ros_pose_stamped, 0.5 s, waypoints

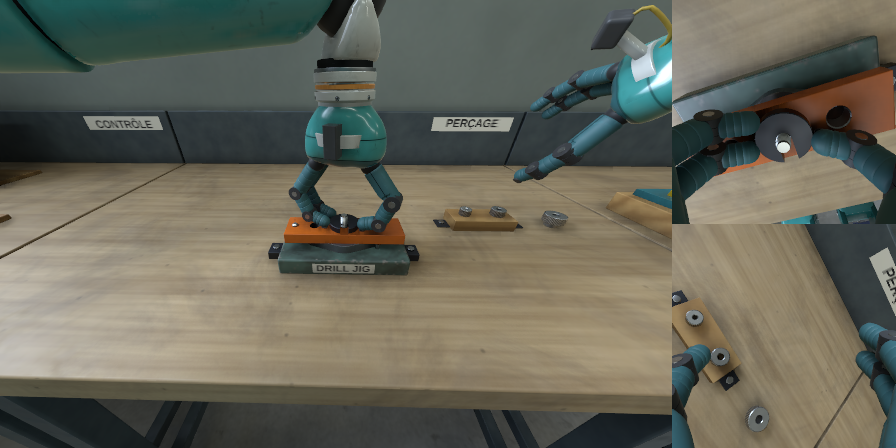R 545 -298 997, 73 20 -66, 66 -46 59, 113, tips 0 -66 146, 12 64 147, -12 64 147. L 454 -11 900, 0 -2 -100, -37 -93 2, 34, tips 0 27 129, 12 -24 130, -12 -24 130. Base. Head 0 32. Camera 197 0 1064, 85 0 -53, 0 -100 0
right_pose: {position: {x: 0.5449, y: -0.2979, z: 0.9967}, orientation: {x: 0.759, y: 0.502, z: 0.395, w: 0.129}}
right_gripper: {position: 0.1130}
right_thumb: {thumb_x: 0.0000, thumb_y: -0.0659, thumb_z: 0.1462}
right_index: {index_x: 0.0115, index_y: 0.0640, index_z: 0.1473}
right_middle: {middle_x: -0.0115, middle_y: 0.0644, middle_z: 0.1473}
left_pose: {position: {x: 0.4540, y: -0.0109, z: 0.9004}, orientation: {x: 0.982, y: -0.188, z: 0.000, w: 0.008}}
left_gripper: {position: 0.0342}
left_thumb: {thumb_x: 0.0000, thumb_y: 0.0274, thumb_z: 0.1294}
left_index: {index_x: 0.0115, index_y: -0.0239, index_z: 0.1302}
left_middle: {middle_x: -0.0115, middle_y: -0.0240, middle_z: 0.1302}
base: {forward: 0.0000, left: 0.0000, turn_left: 0.000}
head: {pan: 0.001, tilt: 0.558}

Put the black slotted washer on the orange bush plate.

right_pose: {position: {x: 0.5421, y: -0.3514, z: 0.9214}, orientation: {x: 0.850, y: 0.515, z: 0.107, w: 0.027}}
right_gripper: {position: 0.0805}
right_thumb: {thumb_x: 0.0000, thumb_y: -0.0524, thumb_z: 0.1454}
right_index: {index_x: 0.0115, index_y: 0.0432, index_z: 0.1445}
right_middle: {middle_x: -0.0115, middle_y: 0.0420, middle_z: 0.1438}
left_pose: {position: {x: 0.4631, y: 0.0085, z: 0.9235}, orientation: {x: 0.982, y: -0.188, z: 0.000, w: 0.008}}
left_gripper: {position: 0.0457}
left_thumb: {thumb_x: 0.0000, thumb_y: 0.0322, thumb_z: 0.1294}
left_index: {index_x: 0.0115, index_y: -0.0309, index_z: 0.1300}
left_middle: {middle_x: -0.0115, middle_y: -0.0298, middle_z: 0.1301}
base: {forward: -0.0005, left: 0.0002, turn_left: 0.000}
head: {pan: -0.001, tilt: 0.557}
